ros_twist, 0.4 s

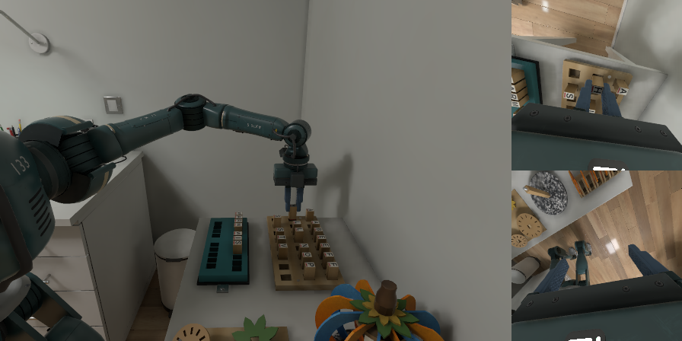R 373 -361 290, 0 0 -100, 0 -100 0, 110. L 509 462 43, 1 -1 -100, 97 26 1, 19. Base. Camera 564 -266 432, -20 91 -36, 97 22 1

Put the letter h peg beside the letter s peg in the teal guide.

right_twist: {linear: {x: 0.000, y: 0.000, z: 0.000}, angular: {x: 0.00, y: 0.00, z: 0.00}}
right_gripper: {position: 0.110}
left_twist: {linear: {x: -0.040, y: -0.083, z: 0.114}, angular: {x: 0.00, y: 0.00, z: 0.00}}
left_gripper: {position: 0.010}
cmd_vel: {linear: {x: 0.000, y: 0.000}, angular: {z: 0.000}}
